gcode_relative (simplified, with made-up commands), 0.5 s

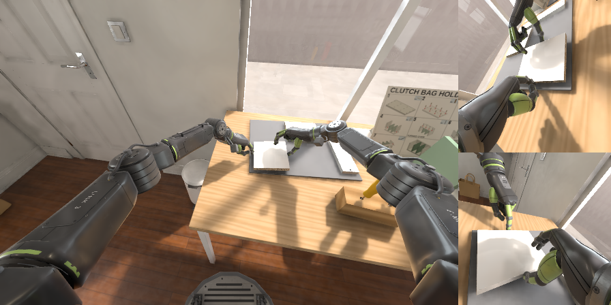R 643 -244 56, 2 36 -93, 70 66 27, 59, tips 14 8 124, 23 82 125, 6 82 125, -10 40 66, -21 39 59. L 615 -49 29, 0 0 -100, -51 86 0, 0, tips 32 -78 94, 28 -107 122, 5 -40 64, -10 -37 59, -22 -37 55. Base. Head 0 47. Camera 105 -2 606, 68 0 -74, 0 -100 0

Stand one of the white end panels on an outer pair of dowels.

T1 G91 G1 X0.6 Y16.0 Z49.0 A-3.1 B0.0 C-0.2 S40.3
T1 M100 (thumb) 0.5 2.5 0.3
T2 G91 G1 X0.7 Y0.2 Z-2.0
T2 M100 (index) 1.2 -3.4 -1.2
